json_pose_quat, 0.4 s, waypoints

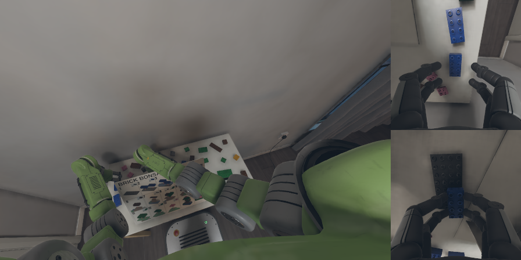R 463 129 45, 0 -1 -100, -93 -36 0, 25, tips 18 -20 145, 18 20 145, -18 21 145, -18 -20 146. L 467 374 68, 0 0 -100, -3 100 0, 56, tips 18 36 147, 18 -36 147, -18 -36 147, -18 36 147. Base. Camera 104 -18 906, 57 -17 -81, -29 -96 0
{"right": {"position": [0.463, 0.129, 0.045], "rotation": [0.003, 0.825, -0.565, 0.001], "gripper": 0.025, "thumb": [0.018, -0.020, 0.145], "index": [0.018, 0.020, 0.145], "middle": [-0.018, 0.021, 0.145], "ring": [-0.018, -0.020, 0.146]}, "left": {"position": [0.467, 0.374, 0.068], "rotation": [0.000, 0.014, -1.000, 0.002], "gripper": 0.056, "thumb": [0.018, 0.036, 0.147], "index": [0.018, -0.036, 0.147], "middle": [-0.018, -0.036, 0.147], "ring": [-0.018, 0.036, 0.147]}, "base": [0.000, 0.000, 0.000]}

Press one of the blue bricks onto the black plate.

{"right": {"position": [0.463, 0.131, 0.040], "rotation": [0.001, 0.825, -0.565, 0.001], "gripper": 0.010, "thumb": [0.018, 0.007, 0.132], "index": [0.018, -0.019, 0.123], "middle": [-0.018, -0.019, 0.123], "ring": [-0.018, 0.019, 0.123]}, "left": {"gripper": 0.057, "thumb": [0.018, 0.037, 0.147]}}
